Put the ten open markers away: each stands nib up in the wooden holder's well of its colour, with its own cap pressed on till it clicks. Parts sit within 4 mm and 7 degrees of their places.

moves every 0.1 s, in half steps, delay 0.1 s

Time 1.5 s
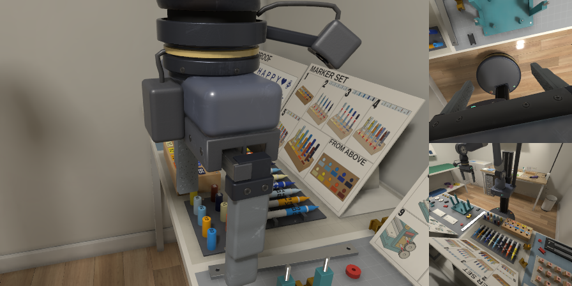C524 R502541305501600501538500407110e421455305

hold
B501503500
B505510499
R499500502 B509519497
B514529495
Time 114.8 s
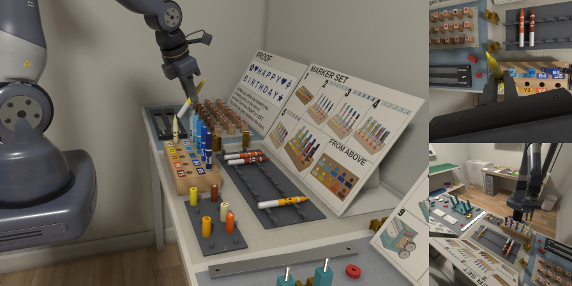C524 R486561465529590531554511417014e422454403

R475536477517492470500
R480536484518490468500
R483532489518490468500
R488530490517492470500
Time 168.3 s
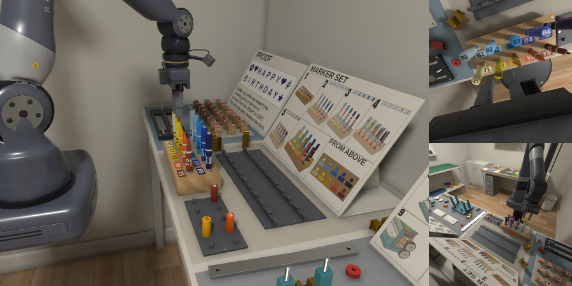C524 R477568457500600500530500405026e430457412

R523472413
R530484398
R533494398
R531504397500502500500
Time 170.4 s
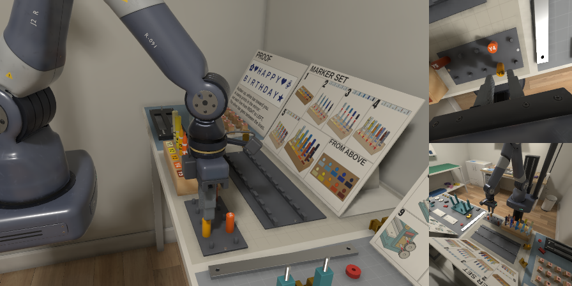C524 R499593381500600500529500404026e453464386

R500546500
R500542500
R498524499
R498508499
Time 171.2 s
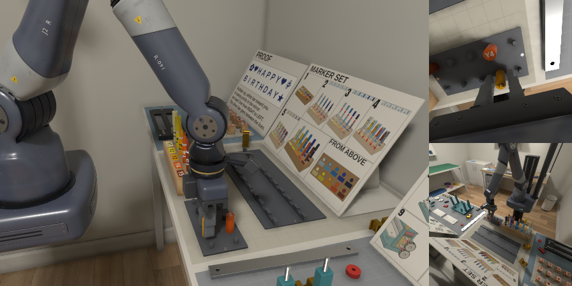C524 R500603381500600500529500404023e461469385

hold
hold
hold
R498480499
R496460502
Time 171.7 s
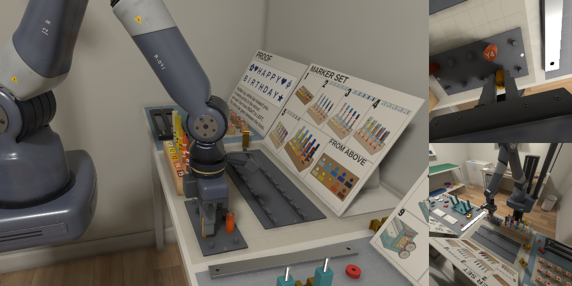C524 R500602381500600500529500404016e461469385

R488448518
R480446538500500503500
R470444560
R461444574500500503500
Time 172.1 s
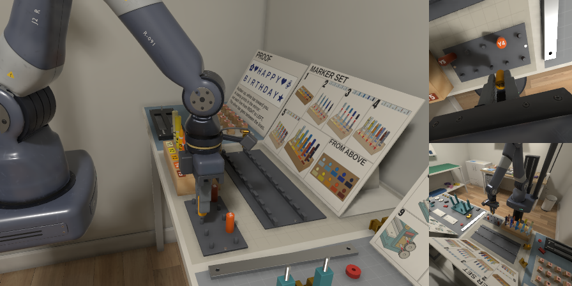C524 R497591387499600500529500404016e452463388

R456446580
R458446582500500503500
R455446582
R455448582
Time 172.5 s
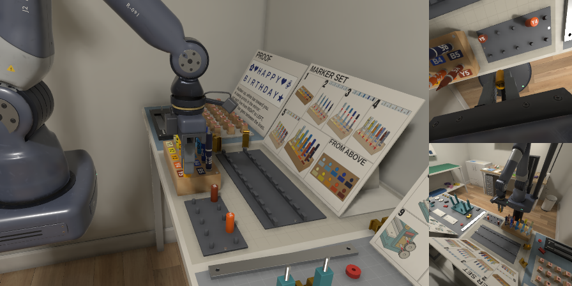C524 R487579404498600499529500404016e437457395

R457448583
R461450587
R469452593
R479460596503500500500
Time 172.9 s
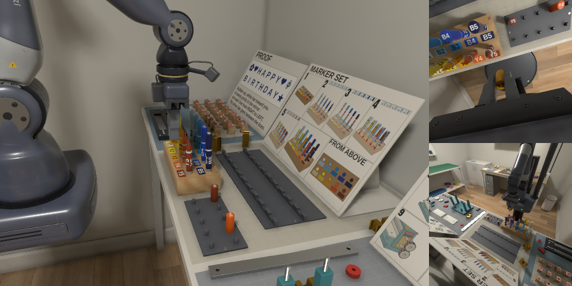C524 R478568423498600499529500404016e423454397

R498478598
R513496595501500498500
R522508579500500497500
R522514553
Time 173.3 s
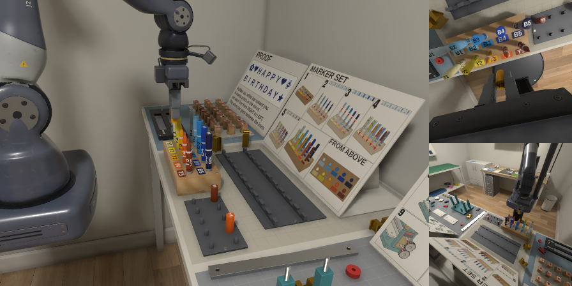C524 R478564443499600499530500405016e424454402

R514510524502500497500
hold
hold
hold
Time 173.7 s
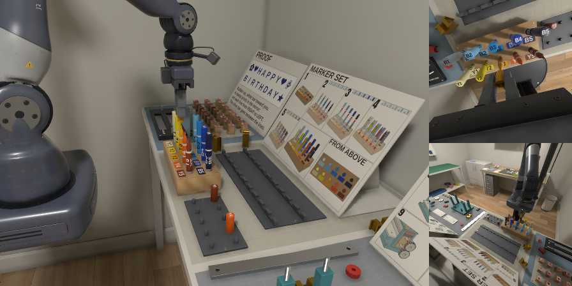C524 R480566448500600500530500404016e428456407

R500500500
R500506500
R500520497
R500530497
R501534498
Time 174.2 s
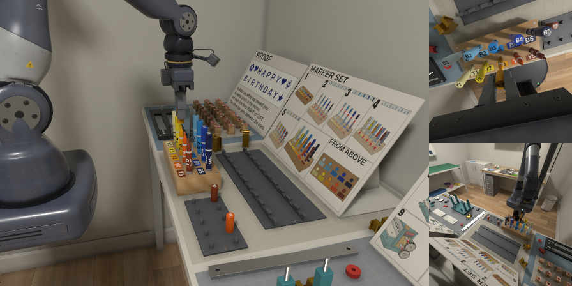C524 R480568448500600500530500404016e429456407

R501532498
R500530497
R498526499
R498522499
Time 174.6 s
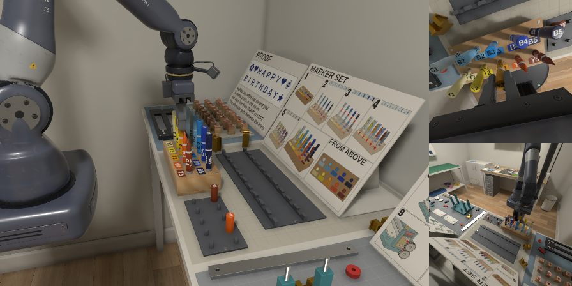C524 R480575448500600500530500404016e433458411

R498514499
hold
hold
R500508497
R500502497499500502510
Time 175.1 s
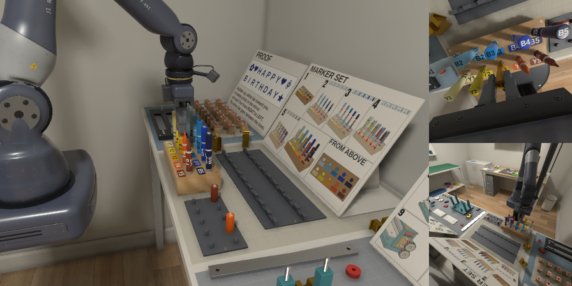C524 R480577448501600500529500404016e434458411

R498500499
hold
hold
R500494497
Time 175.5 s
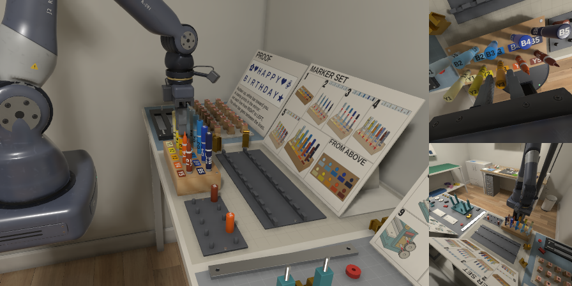C524 R480577448500600500529500404026e434458411

R500474497
R501454496
R506444487
R511446470
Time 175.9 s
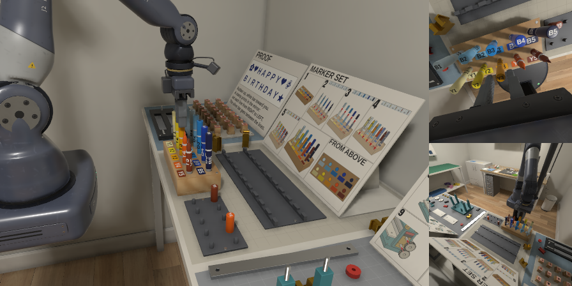C524 R480570448500600500530500404026e431457409

R525460443503500500500
R539476419
R548492405501502498500
R549506406
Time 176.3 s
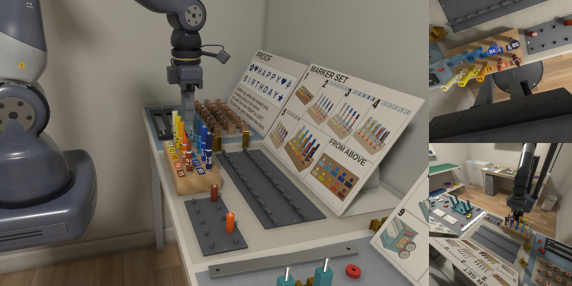C524 R487563434500600501530501404026e427455402

R548522408498500499500
R547536409
R543548411
R540558412
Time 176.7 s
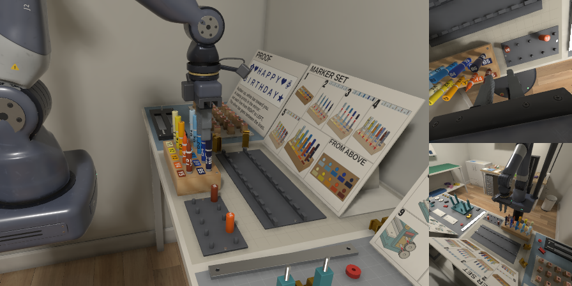C524 R498569415501600501529501404026e433456398

R537564419497500500500
R535568421
R534566422
R532562425500500500500
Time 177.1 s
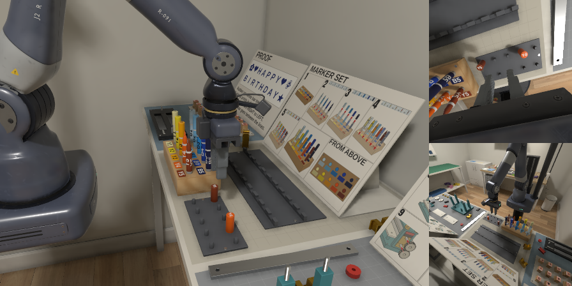C524 R506582397500600500529500404026e447461394

R526552439
R519540454
R509518476
R501504493
